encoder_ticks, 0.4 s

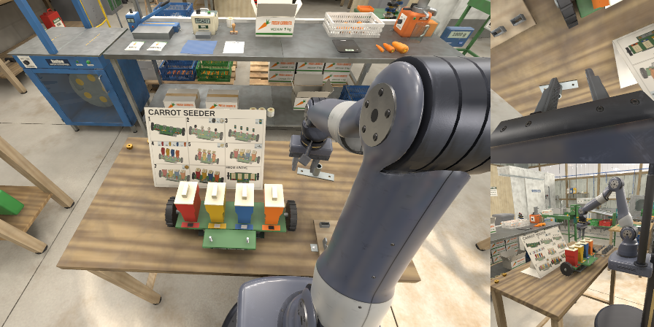R joints 2 24 97 -1 55 5, 471 -13 173, 7 -1 -100, 11 99 0, 46. Torso joints 534. Base. Camera 18 156 716, 65 2 -76, 4 -100 0
2067,2323,3146,2042,2678,2106,46,534,0,0,2048

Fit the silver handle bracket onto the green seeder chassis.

2143,2480,2995,2042,2699,2072,46,534,0,0,2048
